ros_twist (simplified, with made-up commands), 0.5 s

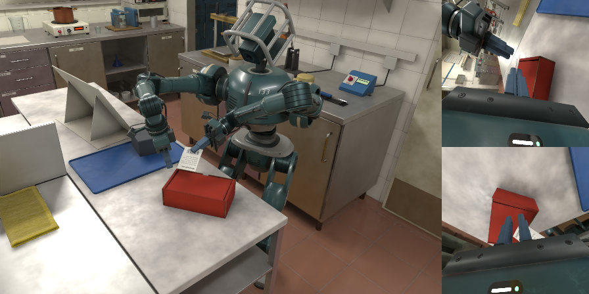R 540 -94 136, -11 19 -98, -73 -68 -5, 14. L 438 -56 146, 90 -29 -33, -37 -8 -93, 0. Base. Camera 1304 500 751, -77 -40 -50, -48 88 3

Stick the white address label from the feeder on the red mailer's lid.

right_twist: {linear: {x: 0.000, y: 0.000, z: 0.000}, angular: {x: 0.00, y: 0.00, z: 0.00}}
right_gripper: {position: 0.014}
left_twist: {linear: {x: 0.072, y: 0.078, z: -0.038}, angular: {x: 0.00, y: -0.01, z: 0.04}}
left_gripper: {position: 0.000}
cmd_vel: {linear: {x: 0.000, y: 0.000}, angular: {z: 0.000}}
